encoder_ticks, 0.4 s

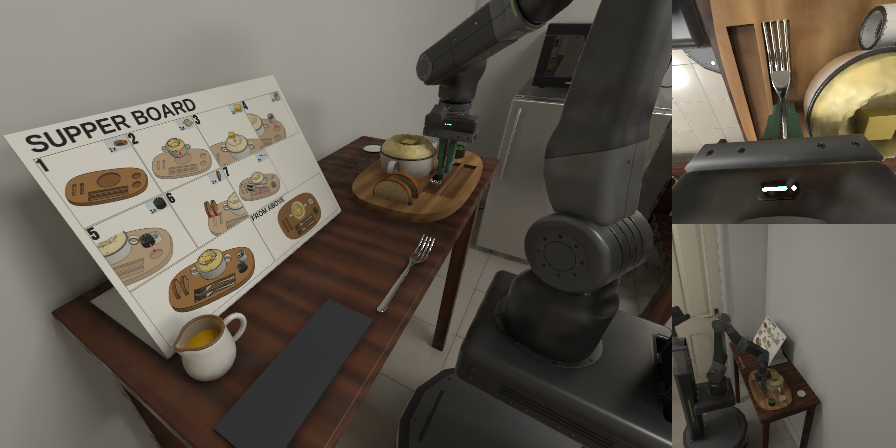R joints 27 16 104 0 60 61, 351 -219 47, 0 0 -100, 100 5 0, 7. Torso joints 308. Base. Camera 122 530 365, 50 -67 -54, -81 -59 -2
2352,2233,3232,2048,2725,2736,7,308,0,0,2048

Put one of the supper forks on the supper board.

2352,2245,3244,2049,2702,2736,0,308,0,0,2048
